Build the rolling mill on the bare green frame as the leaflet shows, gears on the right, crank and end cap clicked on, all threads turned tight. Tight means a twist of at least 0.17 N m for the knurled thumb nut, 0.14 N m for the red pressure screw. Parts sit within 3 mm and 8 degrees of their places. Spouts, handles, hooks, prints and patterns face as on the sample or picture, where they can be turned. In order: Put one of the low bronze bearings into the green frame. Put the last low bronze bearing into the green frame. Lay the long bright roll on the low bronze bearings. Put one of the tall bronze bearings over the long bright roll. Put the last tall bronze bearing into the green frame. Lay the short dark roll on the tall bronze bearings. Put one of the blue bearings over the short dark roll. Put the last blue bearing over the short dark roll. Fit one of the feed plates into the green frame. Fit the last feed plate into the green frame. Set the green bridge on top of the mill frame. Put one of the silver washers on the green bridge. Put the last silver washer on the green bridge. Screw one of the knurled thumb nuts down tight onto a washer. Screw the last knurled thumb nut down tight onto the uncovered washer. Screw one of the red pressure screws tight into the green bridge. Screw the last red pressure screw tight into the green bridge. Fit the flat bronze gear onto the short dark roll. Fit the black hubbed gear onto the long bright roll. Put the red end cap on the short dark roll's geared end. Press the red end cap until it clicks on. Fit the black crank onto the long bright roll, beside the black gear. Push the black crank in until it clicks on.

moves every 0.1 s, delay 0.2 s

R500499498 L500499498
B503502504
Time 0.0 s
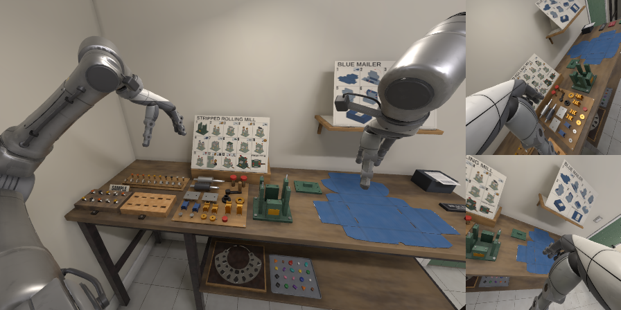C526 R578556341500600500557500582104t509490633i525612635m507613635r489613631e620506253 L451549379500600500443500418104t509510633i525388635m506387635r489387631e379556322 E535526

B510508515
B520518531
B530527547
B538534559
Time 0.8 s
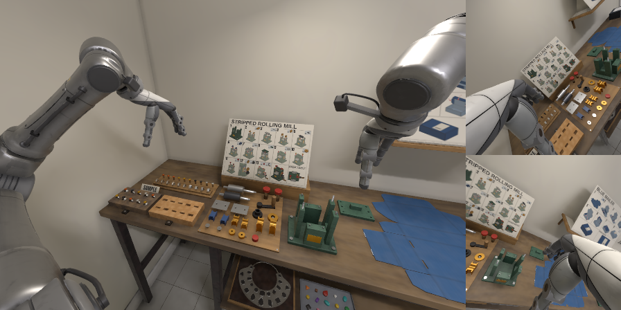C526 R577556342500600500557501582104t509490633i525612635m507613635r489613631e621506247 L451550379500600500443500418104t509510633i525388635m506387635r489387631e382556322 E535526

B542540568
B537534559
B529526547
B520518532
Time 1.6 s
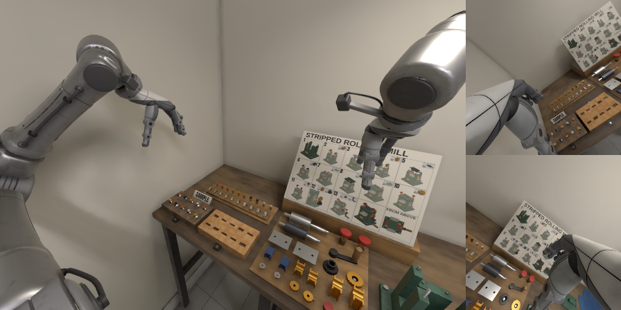C527 R578555340500600499557500582104t509490633i525612635m507613635r489613631e621506251 L451550378500600500443500418104t509510633i525388635m506387635r489387631e380556321 E535526

hold
hold
hold
hold
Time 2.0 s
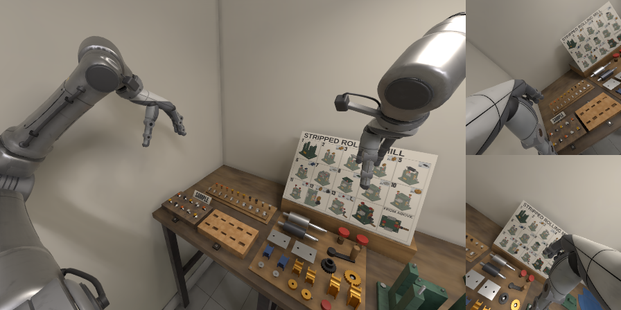C526 R577556341500600500557500582104t509490633i525612635m507613635r489613631e620506254 L451549379500600500443500418104t509510633i525388635m506387635r489387631e379556323 E535526

hold
R501498498 L501497498
R500492499e499494503 L500492499e500492500
R499484499e499485503 L500484499e500484500
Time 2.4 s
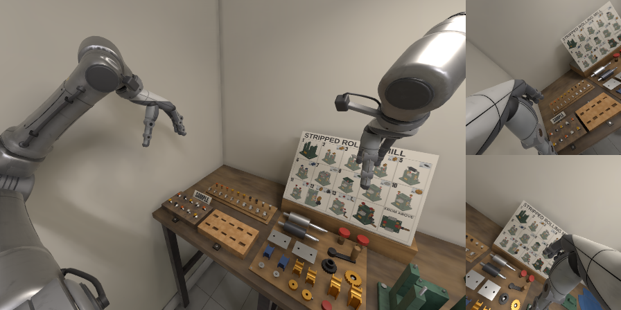C526 R578556341500600500557500582104t509490633i525612635m507613635r489613631e620506253 L451549379500600500443500418104t509510633i525388635m506387635r489387631e379556322 E535526

R499476498e499478502 L500476498e500476500
R500474497e499477502 L500473497e500474500
R501475498e499478502 L500474498e500475500
R501481499e500481502 L500480498e500480500
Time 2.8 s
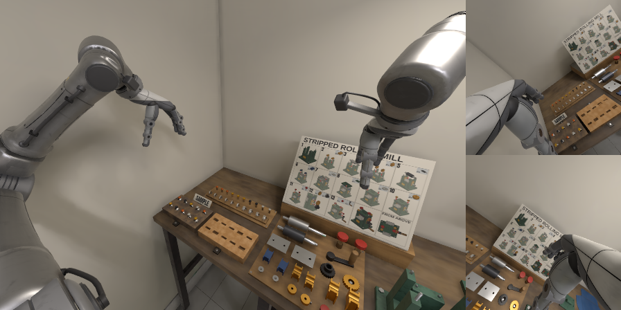C526 R577555341500600500557500582104t509490633i525612635m507613635r489613631e620507253 L451549379500600500443500418104t509510633i525388635m506387635r489387631e380557322 E535526

R501490499e499489503 L500490499
hold
hold
hold
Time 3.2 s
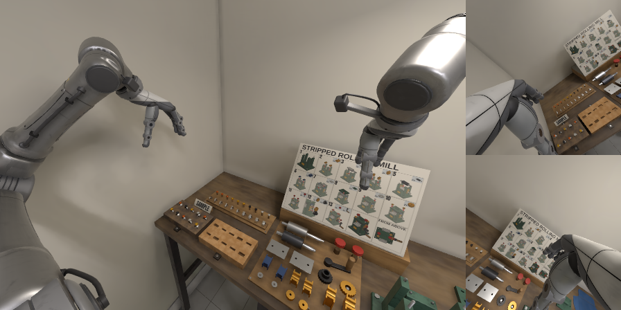C526 R577556341500600500557500582104t509490633i525612635m507613635r489613631e620506254 L451550379500600500443500418104t509510633i525388635m506387635r489387631e379556322 E535526

hold
E495503
E474515
E442533
E407553
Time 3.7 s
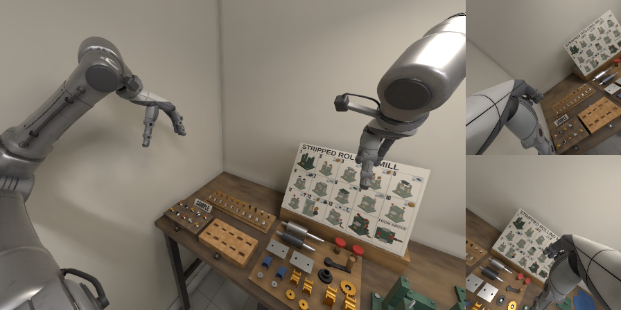C526 R577556341500600500557500582104t509490633i525612635m507613635r489613631e620506254 L450550379500600500443500418104t509510633i525388635m506387635r489387631e379556322 E535526

R500499498 E381568
E372573
E381568
E407553
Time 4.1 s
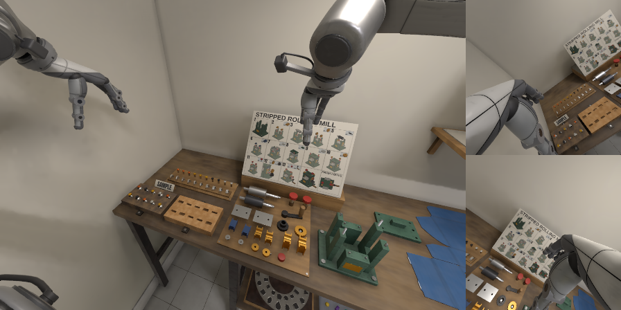C534 R549553356500600500536500593104t509490633i525612635m507613635r489613631e611503281 L417547363500600500464500407104t509510633i525388635m506387635r489387631e361553291 E521534

hold
hold
hold
hold
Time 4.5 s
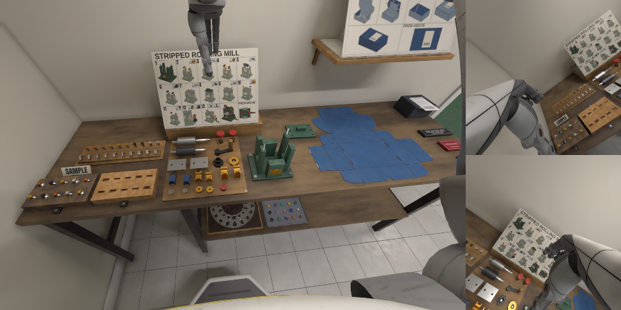C550 R482547366500600500488500599104t509490633i525612635m507613635r489613631e572497329 L363541309500600500512500401104t509510633i525388635m506387635r489387631e347547219 E493550

hold
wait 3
R500501497498500502500
R496505492495500505500
R491510486491500508500
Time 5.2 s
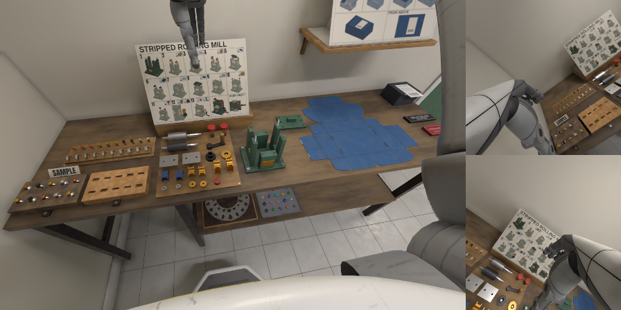C551 R478547365500600500484500599104t509490633i525612635m507613635r489613631e569497331 L360540305500600500516500401104t509510633i525388635m506387635r489387631e348547214 E491551

R485514479486500512500e502517509
R480516472481501517500e505522510
R477513465475503522500e508528512
R475508460469505525500e510536514
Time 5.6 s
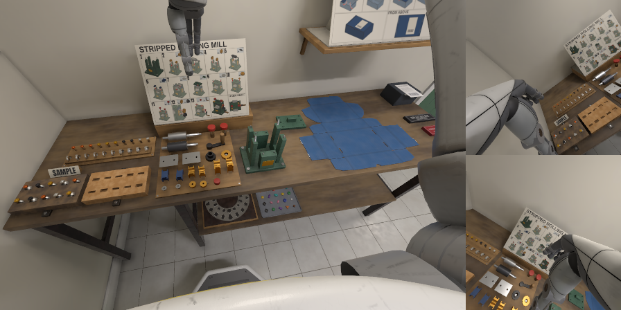C551 R474550361492599491484508598104t509490633i525612635m507613635r489613631e570501334 L360540305500600500516500401104t509510633i525388635m506387635r489387631e348547214 E491551

R474500458463508528500e512541514
R474490459458511530500e515546513
R477477464452514532500e516553512
R483464475445517532500e520557509
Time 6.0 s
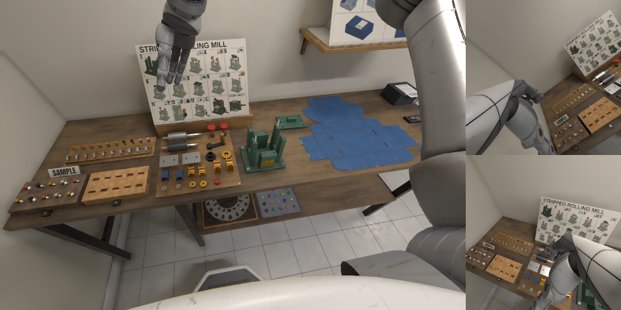C551 R461553343458578453481543588104t509490633i525612635m507613635r489613631e574513338 L360540305500600500516500401104t509510633i525388635m506387635r489387631e348547214 E491551

R491454491438520531500e521562506
R497447509433523530500e520565503
R498448525427524527500e512561501
R493458534424523523500e502553500
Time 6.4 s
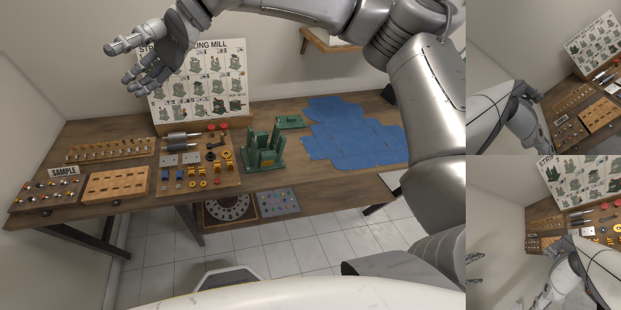C551 R452537332424507435470584545104t509490633i525612635m507613635r489613631e582534342 L360540305500600500516500401104t509510633i525388635m506387635r489387631e348547214 E491551

R486473538424521518500e490547501
R482493539424519512500e480541502
R481515540423517508500e478539501
R483536539422516504500e479537499
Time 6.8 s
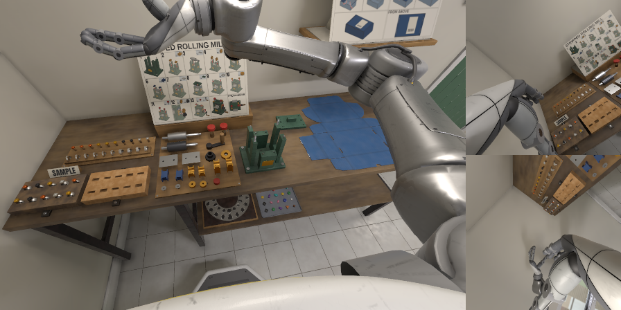C551 R447517347420440494445577469104t509490633i525612635m507613635r489613631e583553342 L360540305500600500516500401104t509510633i525388635m506387635r489387631e347547214 E491551

R486557534423516500500e480532498
R491572526425516495500e484525498
R500575519431517491500e490514499
R509573510439515487500e497506499
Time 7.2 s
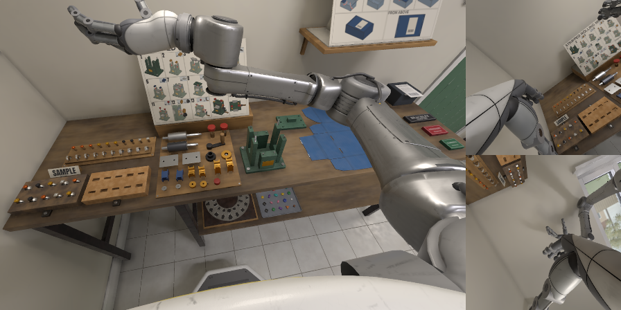C551 R441531366430472566429514431104t509490633i525612635m506613635r489613631e576567342 L360541305500600500516500401104t509510633i525388635m506387635r489387631e348547214 E491551

R515568500447513485500e501499500
R519565490453511483500e501495501
R522560481457510482500e502494501
R524553474461508481500e502493501
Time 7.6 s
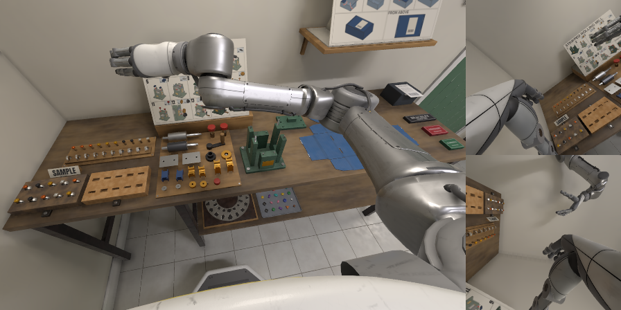C551 R443564372448546572415474455104t509490633i525612635m507613635r489613631e574571341 L360540305500600500516500401104t509510633i525388635m506387635r489387631e348547214 E491551

R525545469466507481500e502494501
R526537469470506482500e503494501
R526527473475504484500
R525518477479503486500
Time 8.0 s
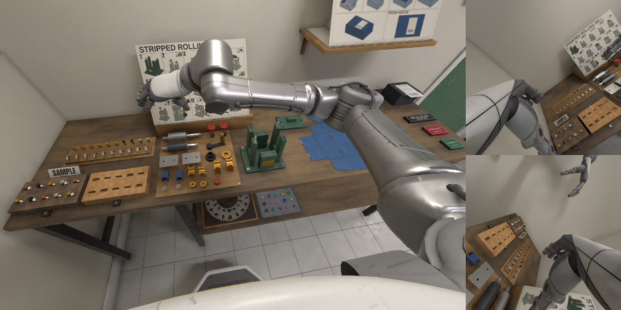C551 R453589361473588538404479480104t509490633i525612635m507613635r489613631e576570341 L360541305500600500516500401104t509510633i525388635m506387635r489387631e348547214 E491551

R522510481484502489500
R519506485487502491500
R515503490491501494500
R511501493494501496500
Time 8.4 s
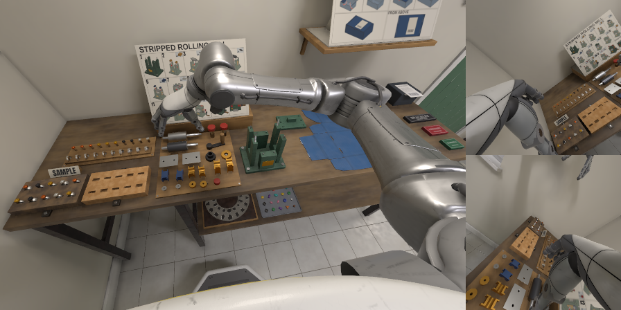C551 R464599350493599510401494490104t509490633i525612635m507613635r489613631e578567342 L360541305500600500516500401104t509510633i525388635m506387635r489387631e348547214 E491551

R506499496496500498500
R503499498498500499500
hold
hold
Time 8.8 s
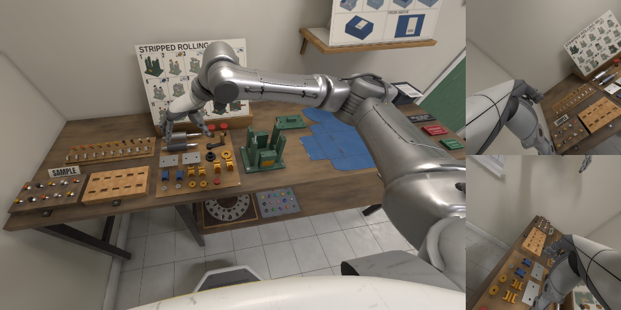C551 R468600347500600500400500491104t509490633i525612635m506613635r489613631e580565342 L360541305500600500516500401104t509510633i525388635m506387635r489387631e348547214 E491551

hold
hold
hold
R502498498
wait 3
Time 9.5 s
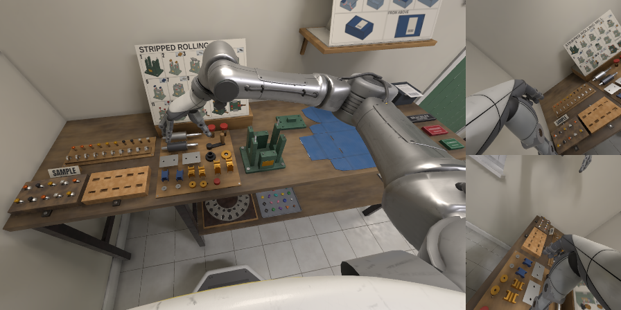C551 R469600346500600500400500491104t509490633i525612635m506613635r489613631e580565342 L360541305500600500516500401104t509510633i525388635m506387635r489387631e348547214 E491551

hold
Ri498500500m499491500r500497500
Ri496500500m499468493r499473500
Ri493500500m499444471r499442481
Ri494500500m501450453r500439454
Rm503472456r501465447
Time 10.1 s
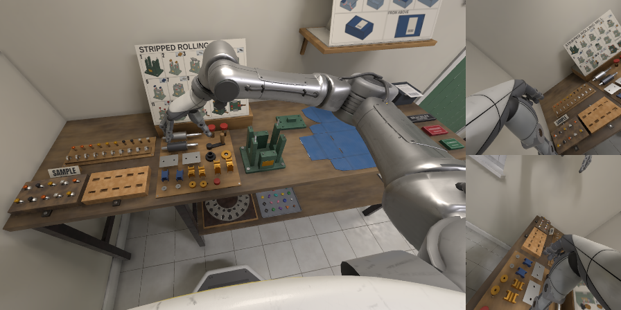C551 R469600346500600500400500491103t509490633i524612635m506606635r489610632e580565342 L360541305500600500516500401104t509510633i525388635m506387635r489387631e348547214 E491551

Rm502492476r501489466
Rr501498488
Rm500499497r501500493
hold
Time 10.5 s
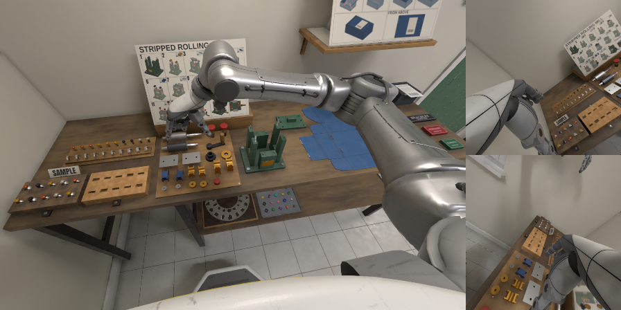C551 R469600346500600500400500491074t509490633i517612634m507548583r488544578e580565342 L360541305500600500516500401104t509510633i525388635m506387635r489387631e348547214 E491551

R501499499500501500500t500504501i499493501
R502499499500503500500t501508501i499490501
R502501499500507500500t502510501i500488501
R503507499500512500500t502510500i500490500
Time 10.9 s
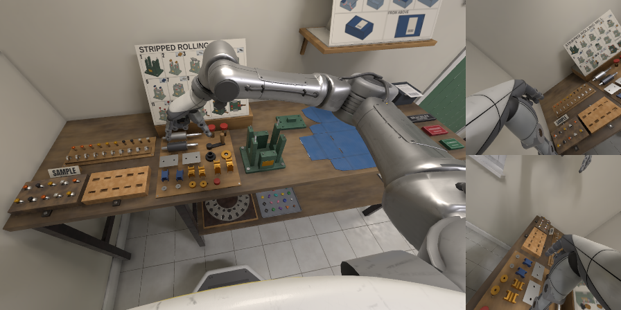C551 R469600346500600500400500492071t509491633i517610635m507547580r489544571e580565342 L360541305500600500516500401104t509510633i525388635m506387635r489387631e348547214 E491551

R503513499500516500500t501509500i500490500
R503517499501518500500t502509500i500490500
R502518499501519500500t502510500i500489500
R502519499500520500500t502509500i500489500
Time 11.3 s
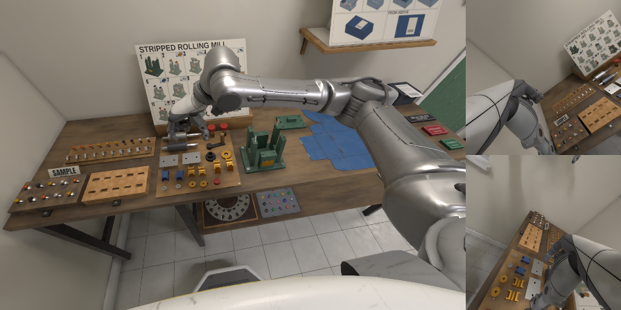C551 R469602347500600499400500507050t511504634i516595635m507547580r489544571e581568341 L360541305500600500516500401104t509510633i525388635m506387635r489387631e348547214 E491551

R503518499500520500500t502509500i500489500
R503518499501519500500t501509500i500495500
R503518499501519500500t501508500i500497500
R502518499501519500500t499498500i500496500
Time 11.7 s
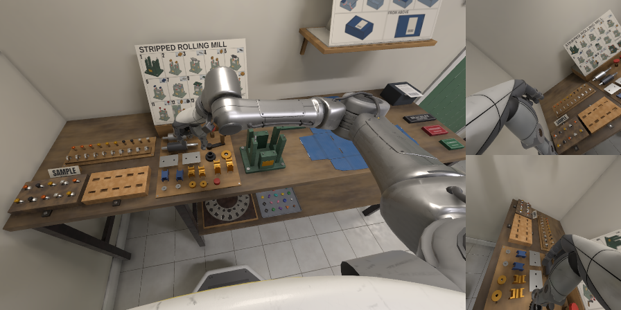C551 R470610347500600499406500534032t513516634i516581635m507547580r489544571e581576339 L360541305500600500516500401104t509510633i525388635m506387635r489387631e348547214 E491551

R502519499500520500500t500512497i502482496m500500498r500500498
R503519500500520500500t500501500i500499500m500501500r500500501
R503518500501519500500t500502500i499505501r500500501
R503519499501519500500
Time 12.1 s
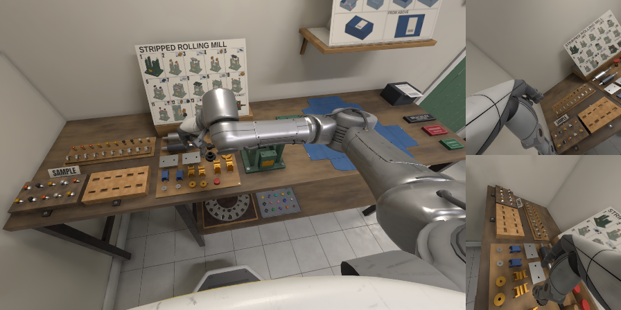C551 R470618347500600500419500558021t514522634i517572635m507547579r489544571e579585336 L360541305500600500516500401104t509510633i525388635m506387635r489387631e348547214 E491551

R503518499501519500500m500500501e488517494
R503518499500520500500
R503518500500520500500
R502519499500519500500
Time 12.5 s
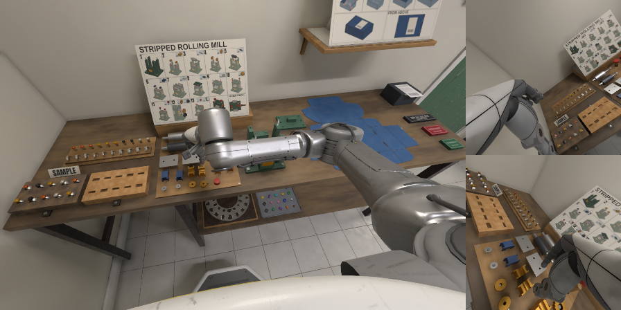C551 R471626347500600500438500578022t514524634i516576636m507547580r489544571e575594333 L360540305500600500516500401104t509510633i525388635m506387635r489387631e348547214 E491551

R502518499501519499500
R502517499501518499500
R502515499500516500500
R503514499500511500500
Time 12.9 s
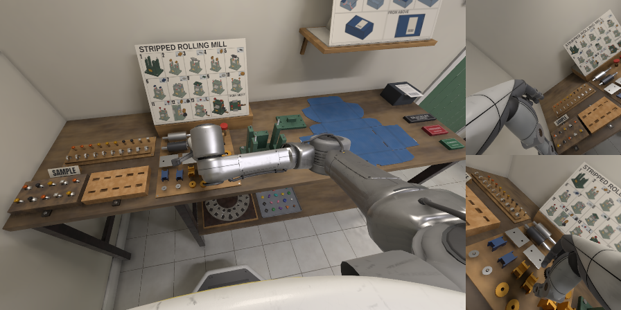C551 R472633347500600500462500593022t514524634i516577636m507547580r489544571e569602329 L360540305500600500516500401104t509510633i525388635m506387635r489387631e348547215 E491551

R502511499500507500500
hold
R501501499
hold
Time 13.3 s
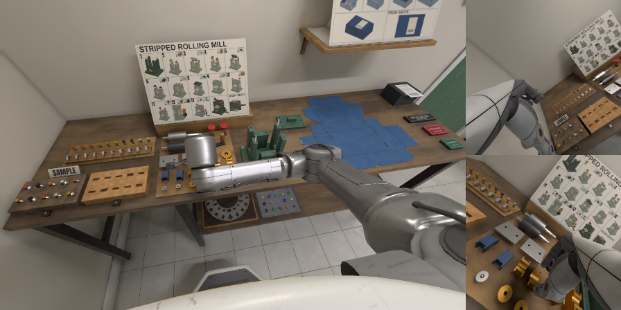C551 R473639347500600500479500598022t514524634i516577636m507547580r489544571e566607326 L360540305500600500516500401104t509510633i525388635m506387635r489387631e348547215 E491551

hold
R501504499
R501509499e500500500
R501512499
R501510500
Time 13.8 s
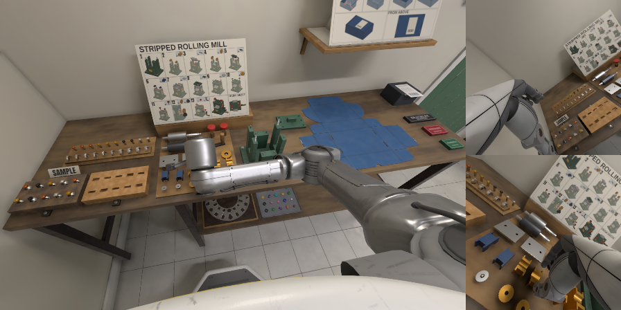C551 R473641347500600500479500598022t514524634i516577636m507547580r489544571e565608325 L360540305500600500516500401104t509510633i525388635m506387635r489387631e348547215 E491551

R501509499
R501506499
R501504499501500500500
hold
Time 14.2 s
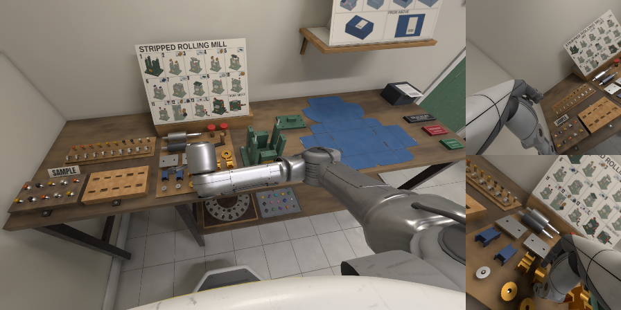C551 R473645347500600500479500598022t514524634i516577636m507547580r489544571e566609325 L360540305500600500516500401104t509510633i525388635m506387635r489387631e348547215 E491551

hold
Rt500502500i500497500
Rt501505500i500494499
Ri500494499
Rt501504500i500495500
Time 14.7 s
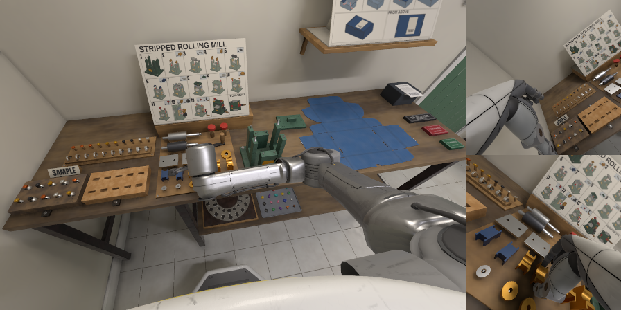C551 R472646347500600501479500598021t514524634i516576636m507547580r489544571e566609324 L360540305500600500516500401104t509510633i525388635m506387635r489387631e348547215 E491551

Rt501503500i500501500
Ri500498499
Rt500508498i501491498m500500497r500500498
Rt501514496i502485496r500500497
Rt501515496i502484496m500500496r500500497
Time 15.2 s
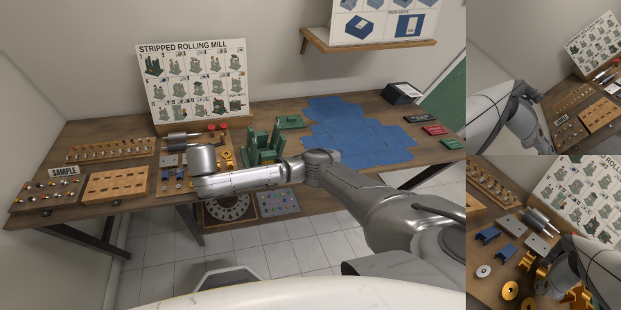C551 R473646347500600500479500598014t515529634i516572635m507547580r489544571e566609324 L360540305500600500516500401104t509510633i525388635m506387635r489387631e348547215 E491551

Rt501517495i502484495m500500497r500500497
Rt501516495m500500497r500500497
Rt501517495m500500497r500500497
Rt501516496m500500497r500500497
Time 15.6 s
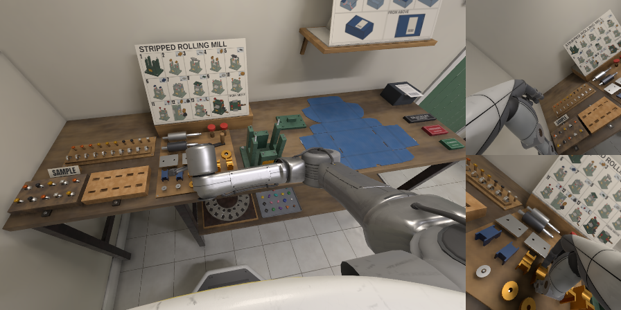C551 R473646347500600501479500598012t515530634i516570635m507548576r489544567e566609324 L360540305500600500516500401104t509510633i525388635m506387635r489387631e348547215 E491551

R501497499t501516496m500500497r500501497
R501490499t501516496m500500497r500501497
R501481499t501516495m500500497r500501497
R501466500t501516495m500500497
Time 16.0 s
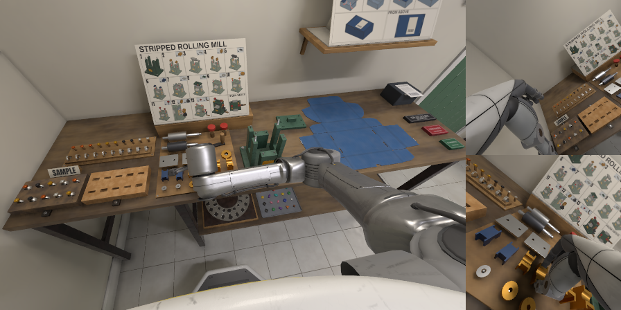C551 R473646347500600500479500598013t515530634i516570635m507548572r489544563e566609324 L360540305500600500516500401104t509510633i525388635m506387635r489387631e348547215 E491551

R500453500t501516495m500501498r500501499e492481514
R500444499t501516496m500501498r500502499e489476517
R503442499t501516496e490472518
R511444501t501516496e501460523
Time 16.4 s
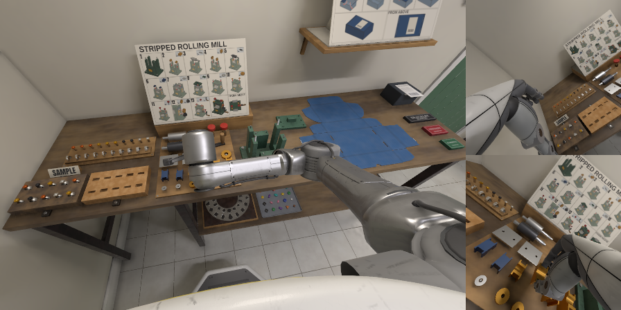C551 R472634347500600501479499598013t515530634i516570635m507548569r489545561e564605327 L360540305500600500516500401104t509510633i525388635m506387635r489387631e348547215 E491551

R522447504t501516495e518443528
R536455507t501516495e537435525
R547464510t501516495e552435516
R554475511t501516496e561439505
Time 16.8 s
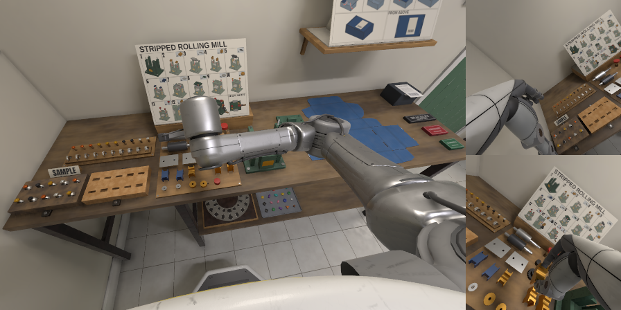C551 R478610348500600501479499598013t515530634i516570635m507549567r489547560e566589336 L360541305500600500516500401104t509510633i525388635m506387635r489387631e348547214 E491551

R557483511499501500500t501516496i503484495e563455494
R558489511t501516496e560474484
R559493512t501516495
R559496512500501499500t501516496
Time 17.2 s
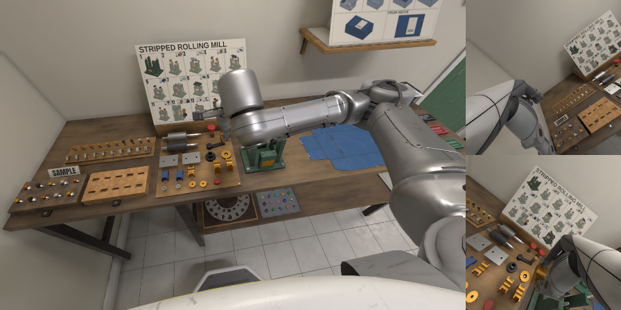C551 R499600353500600501480499598013t515530634i517570635m507549567r489547560e589566339 L360540305500600500516500401104t509510633i525388635m506387635r489387631e348547214 E491551

R559499512t501516496
R558501512500501500500t501516496e552497463
R558502512500501500500t501516495e552492459
R558505511t501516495
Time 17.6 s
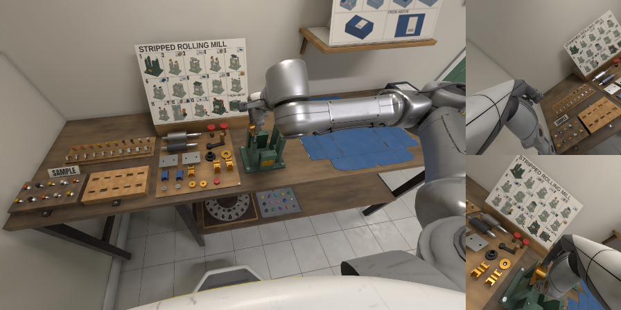C551 R522599358500600501481500598013t515530634i517570635m507549567r489547560e613562328 L360540305500600500516500401104t509510633i525388635m506387635r489387631e348547214 E491551

R557507511t501516496
R557512512500502500500t501516496
R556517512t501516496
R551525510t501516496
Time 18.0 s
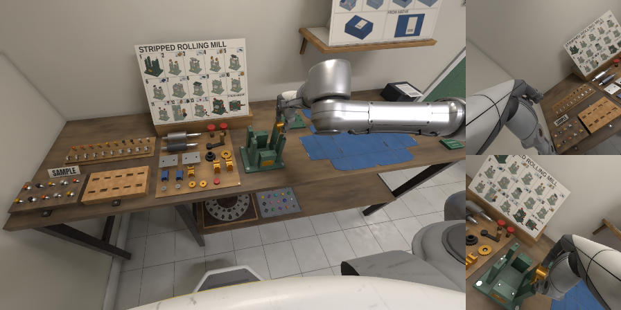C551 R545602363500600500481500598013t515530634i517570635m507549567r489547560e633557310 L360540305500600500516500401104t509510633i525388635m506387635r489387631e347547215 E491551

R544533508t501516495
R532544506t501516495 L501499499
R520552503501501499500t501516495e503523491
R509556501t501516496e499531497
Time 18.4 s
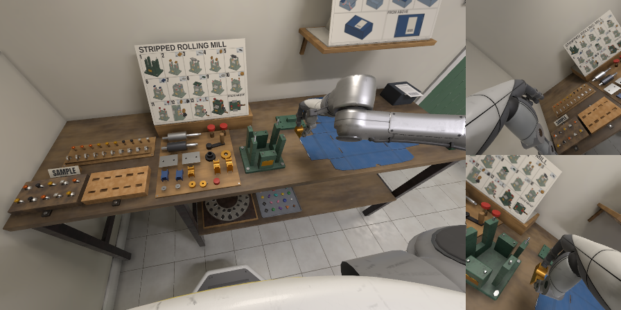C551 R565614367500600500483500598013t515530634i517570635m507549567r489547560e644554295 L360540305500600500516500401104t509510633i525388635m506387635r489387631e347547215 E491551

R502556500501500500500t501516496
R499552499t501516496
R499544498t501516496
R500530498t501516496
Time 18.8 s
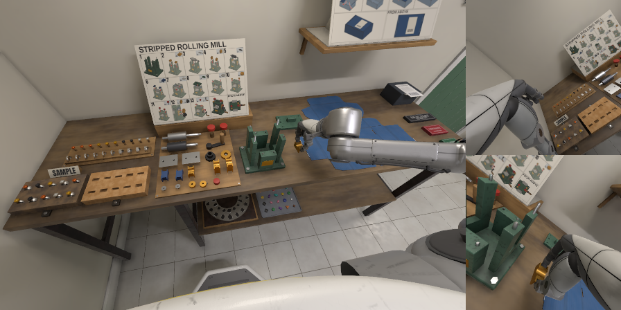C551 R568636368501600501483500599013t515530634i517570635m507549567r489547560e644565292 L360540305500600500516500401104t509510633i525388635m506387635r489387631e347547215 E491551

R500517499t501516495
R500506499t501516495
Rt501516495
Rt501516496
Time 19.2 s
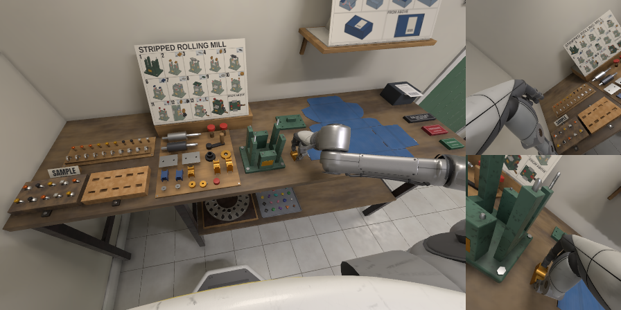C551 R568648368501600501483499599013t515530634i517570635m507549567r489547560e642575291 L360540305500600500516500401104t509510633i525388635m506387635r489387631e347547215 E491551

Rt501516496
Rt501516496
Rt501516496
R500499500t501516495
Rt502516495
Rt502516495
